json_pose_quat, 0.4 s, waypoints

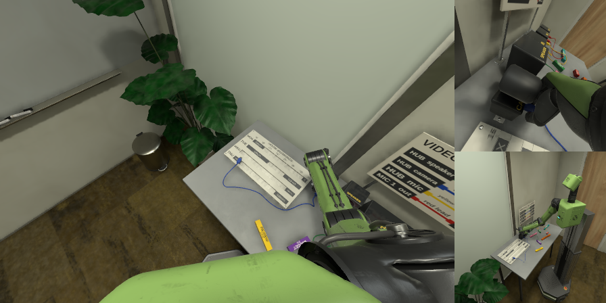R 363 -456 39, 13 -2 -99, -84 -53 -10, 19, tips 9 31 123, 20 64 126, 8 65 126, -10 43 56. Base. Head -9 57. Camera 119 -11 845, 53 -8 -84, -15 -99 0
{"arm": {"position": [0.363, -0.456, 0.039], "rotation": [0.021, -0.872, 0.486, -0.063], "gripper": 0.019, "thumb": [0.009, 0.031, 0.123], "index": [0.020, 0.064, 0.126], "middle": [0.008, 0.065, 0.126], "ring": [-0.010, 0.043, 0.056]}, "base": [0.000, 0.000, 0.000], "head": [-0.150, 1.000]}

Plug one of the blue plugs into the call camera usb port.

{"arm": {"position": [0.343, -0.427, 0.081], "rotation": [0.004, -0.874, 0.482, -0.064], "gripper": 0.027, "thumb": [0.015, 0.026, 0.124], "index": [0.024, 0.067, 0.126], "middle": [0.007, 0.068, 0.126], "ring": [-0.010, 0.040, 0.065]}, "head": [-0.148, 1.000]}
